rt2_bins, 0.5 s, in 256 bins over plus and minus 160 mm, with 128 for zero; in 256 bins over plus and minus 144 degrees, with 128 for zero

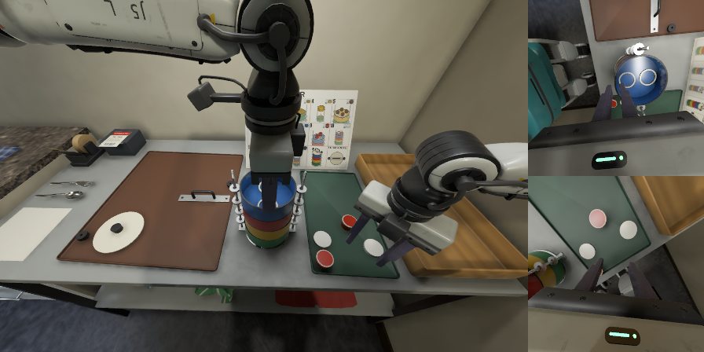R 318 -233 101, 0 0 -100, -71 -71 0, 60. L 359 -10 225, 1 -1 -100, 100 -1 1, 18. Base. Head 0 45. Camera 151 0 502, 71 0 -71, 0 -100 0

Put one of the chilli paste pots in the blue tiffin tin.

0 129 179 108 128 128 132 136 136 183 140 128 128 128 171 128 128 128 128 128
